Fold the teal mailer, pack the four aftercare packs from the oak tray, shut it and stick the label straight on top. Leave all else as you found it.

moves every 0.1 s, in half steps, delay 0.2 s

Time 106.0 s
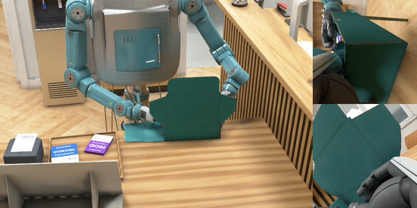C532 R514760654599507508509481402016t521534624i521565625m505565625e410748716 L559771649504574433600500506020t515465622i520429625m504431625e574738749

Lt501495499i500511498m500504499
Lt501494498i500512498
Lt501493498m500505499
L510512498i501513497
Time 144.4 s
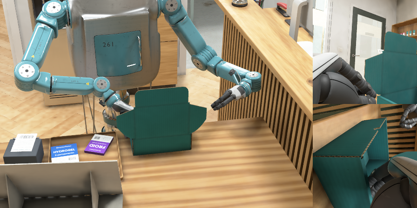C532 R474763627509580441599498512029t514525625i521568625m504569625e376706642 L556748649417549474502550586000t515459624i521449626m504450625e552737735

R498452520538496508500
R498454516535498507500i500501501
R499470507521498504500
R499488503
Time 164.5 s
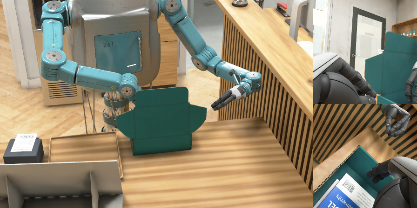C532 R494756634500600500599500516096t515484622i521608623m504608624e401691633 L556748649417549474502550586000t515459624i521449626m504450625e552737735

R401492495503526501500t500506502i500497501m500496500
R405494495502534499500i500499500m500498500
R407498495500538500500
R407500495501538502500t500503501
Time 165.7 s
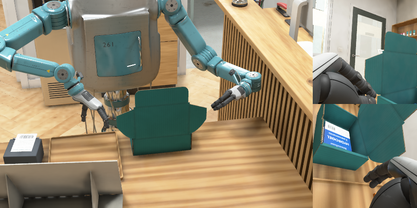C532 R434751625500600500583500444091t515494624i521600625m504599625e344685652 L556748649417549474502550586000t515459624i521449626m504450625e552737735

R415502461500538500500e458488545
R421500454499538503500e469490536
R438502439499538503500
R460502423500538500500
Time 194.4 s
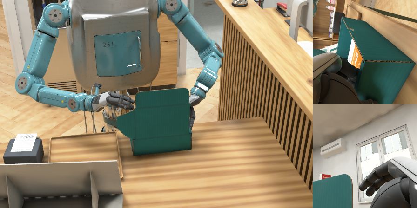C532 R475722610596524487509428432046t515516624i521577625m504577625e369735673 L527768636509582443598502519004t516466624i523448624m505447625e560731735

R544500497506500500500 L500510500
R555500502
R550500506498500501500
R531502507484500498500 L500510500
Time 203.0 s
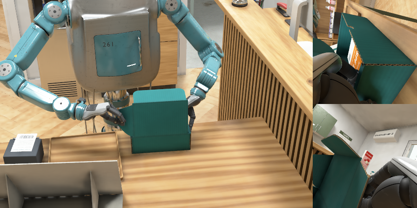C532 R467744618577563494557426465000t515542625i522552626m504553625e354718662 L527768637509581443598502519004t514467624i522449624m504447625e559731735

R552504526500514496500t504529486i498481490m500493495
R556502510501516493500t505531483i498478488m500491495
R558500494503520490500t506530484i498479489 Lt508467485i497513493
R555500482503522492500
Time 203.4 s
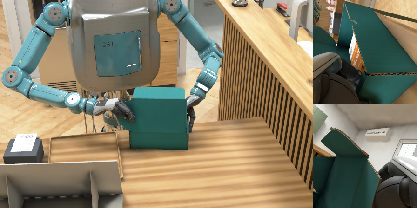C532 R476744623579560486550424458000t512546623i520550625m504552624e361728668 L527768637509581443598502519004t513468624i523451624m504447625e559731735

R552502474502524495500t507527486m501492496
R549506467502526495500 Lt509466485i500510495
R540508466503526497500
R523506478
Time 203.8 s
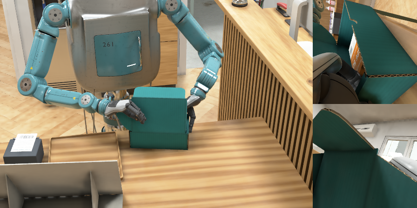C532 R487744618579556475539423449000t512548622i522548625m503552624e375738674 L527768637509581443598502519004t512468624i520451624m504447625e560731735

R510508498 Li498511494
R490504519496492502500
R469498536495478504500t506518491i498487494m502494497 Lt509466484i499510495
R449496538494472507500t504510495i499493497m501497499 Li502508497
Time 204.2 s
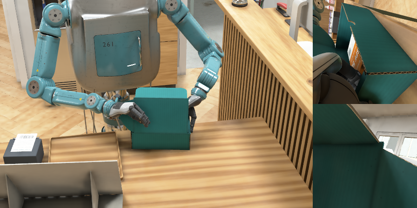C532 R487745617578557473538423448000t512549622i521547624m503552624e377739674 L527768637509581443598502519004t512468624i518451623m504447625e560731735

R436498528495472509500t503502498i500497499m501500500
R429500507497474508500t502498500i501501501m500501501 Lt511466485i500509496
R431500489499478507500t502498500 Li499511495
R456500488500488506500
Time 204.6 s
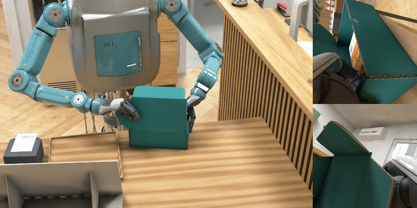C532 R475744623579560487551424460000t512546622i522549625m504554625e360726667 L527768637509581443598502518005t512468624i520450624m504446625e560731735

R484500493t501500500 Li500510496
R499500498500500500500t503511496i499493497m500496498
R501502497t504517493i499489495m500494497
Rt503511496i499493497m500496498
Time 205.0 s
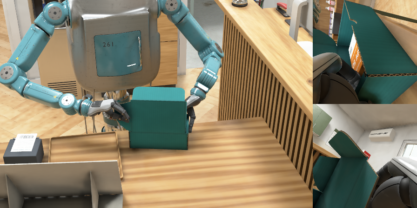C532 R469744622578562491555425463000t512546622i522549625m504554626e355721664 L527768637509582443598502518004t513467624i519450624m504446625e560731735

Rt503509497 Lt508475491i500507497m501511495
Rt503510496i497495497m501495497 L502502499t502493498i500502499m500503498
Rt504514494i497492496m501493497 L504498498t500501500i500499500m500499500
Rt505517493i497489495m501492496 L506498498t500501500i500499500m500498500
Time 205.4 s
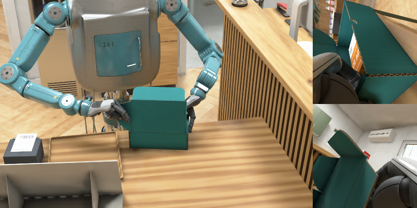C532 R469744622578562491555425463000t512550621i523546624m503554625e355721665 L527768637509582443598502518005t512468624i519449624m504446625e560731735

Rt505519491i496488494m501491496 L506498500t500501500i500498500m500498500
Rt506521489i498485492m502490495 L504498500500500500500t500502500i500498500m500498500
Rt507519489i501486493m502490495 L504500500t501505500i500491500m500492500
R500500500t504511494i500493497m501493497 Lt502509500i500484500m500489499
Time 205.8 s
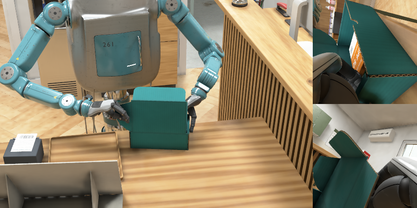C532 R469744621578562491555425463000t511552621i521545623m503555626e355721665 L528768637509582443598502519010t512470624i519447625m504443625e560731735

Rt503504498i502498500m500496498 L501494502t502509500i501479500m500485500
Rt502496501i503503502m499499500 L498476516t502505500i501487500m500490500e505498513
Rt501494501i501504502 L499456530i501496500m500495500
L500448537t501500500i501501501
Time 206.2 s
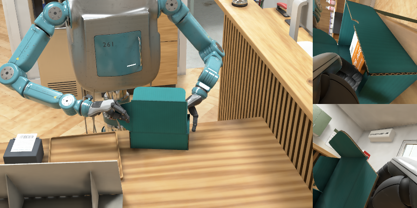C532 R469744621578562491555425463000t512550621i523546624m503556626e355721664 L528766638509582443598502519037t514479624i520427625m504428625e561731736

Rt501497501 L495450535502502499500t500503500i501498501m500497500
L475454523506508500500t500508500i500491500m500492500
L453462511511514500500t500512500i500488500m500488500
Rt500498500i501503501 L435478500511518500500
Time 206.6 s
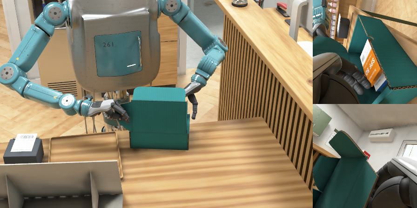C532 R469744621578562491555425463000t512548621i523546624m503555626e355721664 L526755645508583444599501517043t515482624i521424625m504424625e565727739

R498500496m501499499 L428496497511518500500
R490496487501506502500 L428512493513518501500
R482494477500510506500t500497501 L432524487513518501500
R477492475500512506500 L439538482511518500500
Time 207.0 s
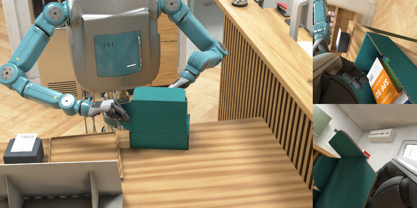C532 R468744620578562490555426462000t512548620i523547625m503555626e355721664 L511753645502587451600500504061t515491624i521415625m504415625e561729728

R474492478500512506500 L449544482510516498500
R469496487502512506500 L471538488506510500500
R468498496502512504500 L490528497
R480500499 L501524502
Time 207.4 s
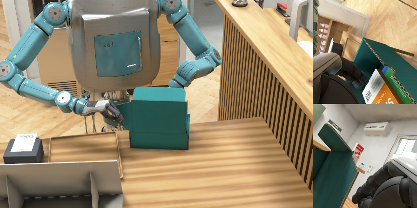C532 R463743616573566484555429456000t512548621i524548625m504555626e351718665 L500762641497591458600500493061t515491624i521415625m504415625e555732719

L501520502e490508508
L502518499
R501500497501500502500
Lt501500500i502499500
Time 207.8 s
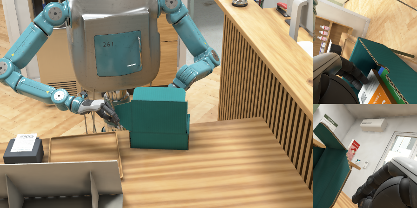C532 R460743616572567482554429454000t512548621i524548625m504555626e349717667 L500764642495590457600501492062t514492624i520415625m504415625e554733720

Lt502500501
R500502506 Li503499501
R503502524499502498500
R505502545 Lt502499500i503498501
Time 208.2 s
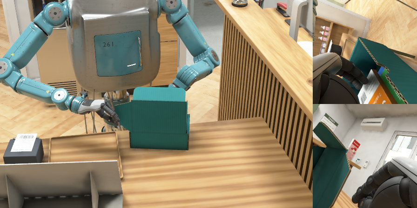C532 R460742616572567482554430454000t512548621i524548625m504555626e349717667 L500764642495590457600502492062t515492625i520416625m504415625e554733720

R503504555498504496500 L503518501
R501506556498506494500 Lt501500500i502499501
R509508555498506494500 Lt500496500i501503500m500502500
R519508553500508494500 Lt500495500
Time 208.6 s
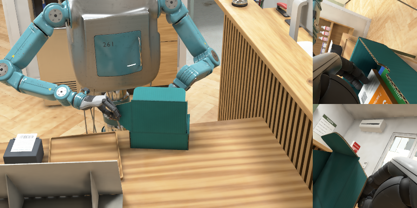C532 R461743627573565479551428453000t512548621i524549625m504555626e348724677 L500763641495590457600502492062t515492625i521415625m504415625e554733720

R535506548500510494500t500499501
R544506540498514496500e546552550
R554504526498514496500m500498499 Lt501498500i501501501
R557504512500514496500 Lt501500500i501500501m500499501
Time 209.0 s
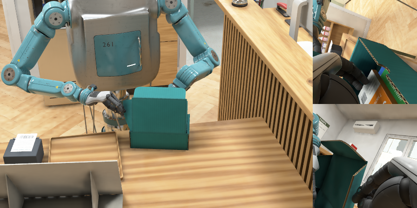C532 R466744636573562472544425450000t512547621i524549625m504555626e354734689 L500764642495590457600502492057t514489625i520417625m504417625e553733720

R558502494501516493500
R554500480501518491500 Lt501501500
R548498470501522491500 Li502499500
R545500462501524493500 Lt501502500
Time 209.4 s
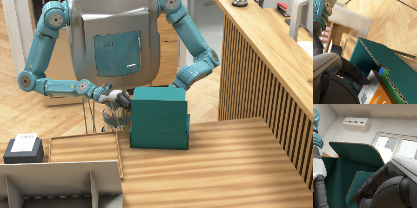C532 R478744636572559464534424445000t512547621i524549625m503554625e370744697 L500764642495590457600502492058t514489625i519417625m504415626e554733720

R538504455502524495500i499499500
R529506454503522497500
R516506470502514499500
R506504489500506500500
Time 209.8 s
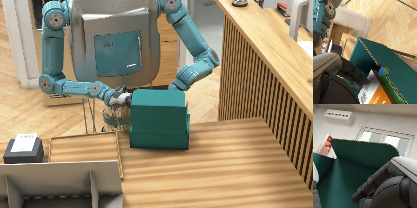C532 R485745627568556452521423439000t512547621i523549625m503554625e389749704 L500764642495590457600502492059t514489624i520416625m504415626e554733720

R501502497m501500500
Rt501499500m501500500
Rm500499500
Rm499500500
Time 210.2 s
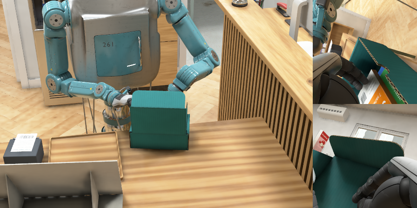C532 R486745625567556450519423439000t512547621i523549625m504554626e391749706 L500764642495590457600502492059t514490624i520416625m504415626e554733720

R500500496
R500502489
R500502483
Rt500499500
hold
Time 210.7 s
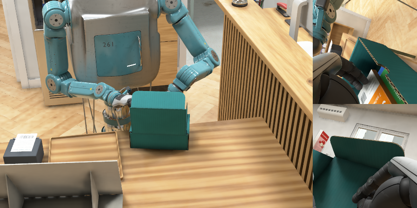C532 R486745624567556451519423439000t512546621i523549625m503554625e391749704 L500764642495590457600502492059t514490624i520416625m504415626e554733720

hold
R497500503500498500500
R485498528499486503500
R470496553498474505500
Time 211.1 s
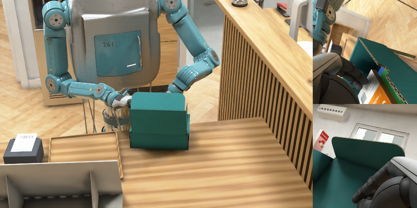C532 R486745624567556451520423439000t512546621i523549625m503554625e391749704 L500764642495590457600502492059t514490624i520416625m504415626e554733720

R451498559499468507500m501500500
R438500549500468511500
R427500523500470511500
R427498501501474508500m500499499
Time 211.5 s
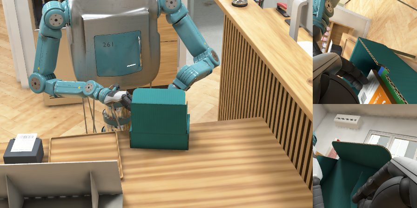C532 R476744636572559464536424446000t512546621i523549625m504555626e368743696 L500764642495590457600502492059t514490624i520416625m504415626e554733720

R453498495
hold
hold
R501500497
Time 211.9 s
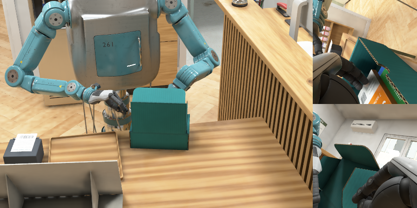C532 R466744636573562473544426450000t512546621i523549625m504554625e354734690 L500764642495590457600502492059t514490624i520416625m504415626e554733720

hold
R497500497503500501500t501498501i500501500 L504512500
R483496494512506497500t500486503i502511503m500510502 L504496500
R468492491522514495500t499466503i502531504m499527502 L505474502t501497500i501506500m500503499
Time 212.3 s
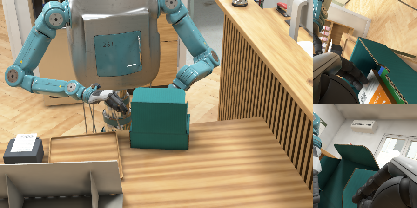C532 R466744636573562473544426450000t512546621i523549625m504554625e354734689 L500764642495590457600502492060t514490624i520415625m504415626e554733720

R468492489528518495500t501456501i501538502m500537500e482488509 L512450513503498501500t501486499i500513500m501507499
R475492486530520494500t502466499i499535498e488490503 L521438524506496509500t502475496i500519498m501510498
R482496482532522494500t502481499i498521497m501516498e498498501 L522444523508490520500t501500500i500501500m500502500
R485498478533522495500i498510498e504502498 L518454518512486530500t500503501i500500501m500504501
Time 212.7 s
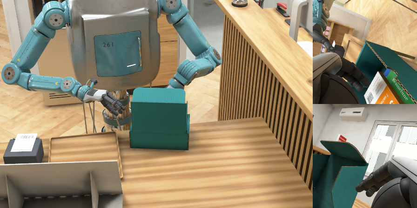C532 R460742634573564476535436432065t513506624i524583629m503589627e350731691 L503755644494591459600504494038t515478624i521427625m504422625e557731721

R488498477535522495500t501498500i498507497e508504493 L515458516515486533500t499502502i500502501m500503501
R489500474532522494500t501500500e513506488 L513458516515486533500t499497500i500504500
R493502473532520494500e516508487 L511460517515486533500t500495500i500506500m500505500
R493500473533520495500t501500501i499501499 L511458517514486533500t500495500i500505500m500505500
